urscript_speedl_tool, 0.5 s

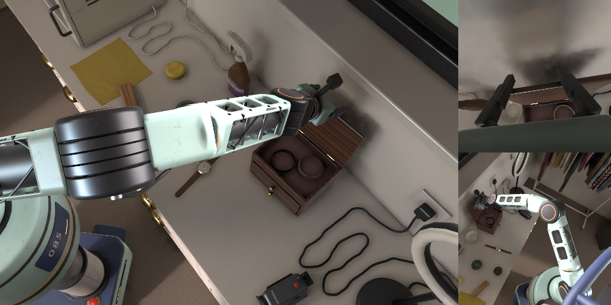R 245 793 519, 58 62 54, 68 0 -73, 73. Camera 1066, 1 90 43, 100 -1 0

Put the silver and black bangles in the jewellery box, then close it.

speedl(in_tool([-0.093, 0.001, -0.118, 0.01, -0.02, -0.01]), a=5)
rq_move(1)
